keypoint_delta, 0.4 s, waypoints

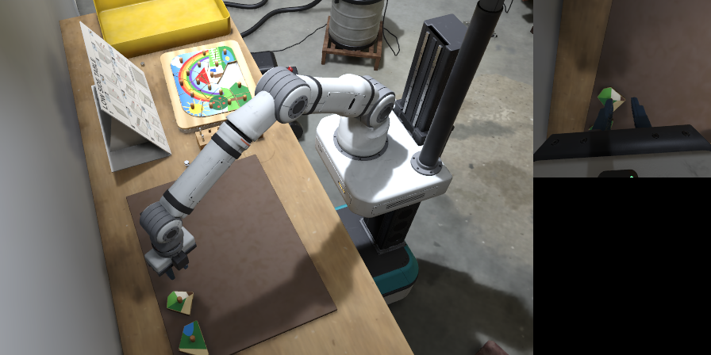R -231 1103 541, -1 100 1, 71 0 71, 30. Base. Camera 2078, -1 80 60, 100 1 0

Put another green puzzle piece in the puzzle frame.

R498542458500500498500501499
